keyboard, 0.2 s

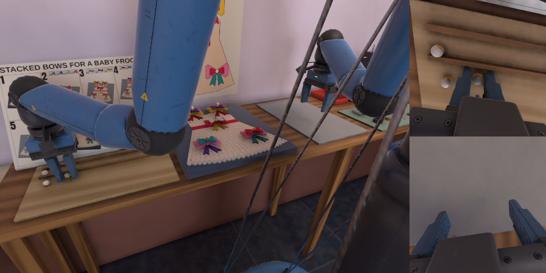R 422 320 802, 0 100 0, 36 0 -93, 94. L -370 378 458, 1 100 1, 93 -1 35, 23. Base. Camera 389, 0 50 87, 100 1 0

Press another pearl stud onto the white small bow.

L> x23
